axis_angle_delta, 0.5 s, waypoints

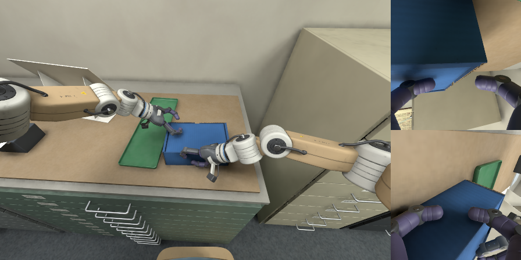R 418 30 61, 25 74 -62, 1 64 77, 30, tips 0 -24 130, 0 23 131. L 571 62 99, 25 -72 -65, 96 26 10, 48, tips 0 32 130, 0 -33 130. Base. Head 0 46. Camera 98 0 553, 69 0 -72, 0 -100 0

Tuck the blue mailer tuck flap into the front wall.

right position: 0.0 0.0 0.0; rotation: -0.70 0.04 0.71 0.1; gripper: 3.0; thumb: 0.0 0.0 0.0; index: 0.0 0.0 -0.1
left position: 0.0 0.0 -0.4; rotation: 0.79 0.34 0.51 0.6; gripper: 4.8; thumb: 0.0 0.0 0.0; index: 0.0 0.0 0.3
base: 0.0 0.0 0.1
head: -0.2 -0.1
